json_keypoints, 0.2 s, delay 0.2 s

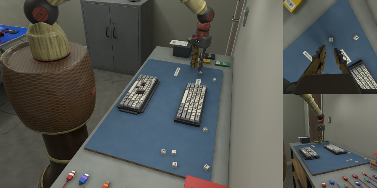R 718 273 70, -1 -1 -100, 66 -75 0, 28. Base. Camera 532 -876 657, -9 82 -57, 99 11 0
{"arm": {"points": [719.8, 273.4, 190.4, 702.4, 290.7, 70.5, 734.1, 254.7, 70.3]}, "base": [0.0, 0.0, 0.000]}

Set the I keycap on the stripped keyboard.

{"arm": {"points": [748.3, 290.3, 173.1, 734.4, 309.5, 53.1, 763.0, 271.0, 53.2]}}
